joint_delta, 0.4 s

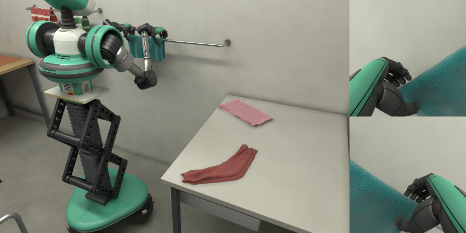R joints 37 14 -20 111 -1 -75 25, 610 -141 543, 52 -1 -85, 85 -2 52, 44, tips 15 17 125, 21 77 125, 4 76 125, -12 77 122, -28 79 109. L joints 43 15 -30 108 -2 -77 33, 611 91 548, 53 0 -85, -85 1 -53, 44, tips 15 -17 124, 21 -76 125, 4 -76 125, -13 -77 122, -27 -79 109. Torso joints 336. Base. Camera -910 -1054 976, 76 41 -50, 46 -89 -4

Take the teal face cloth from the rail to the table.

R500500500500500500500490t500509499i500495500m500497500r500494500l500494500 L500500500499499501500489t500490499i500505500m500503500r500503500l500503500 B500500500
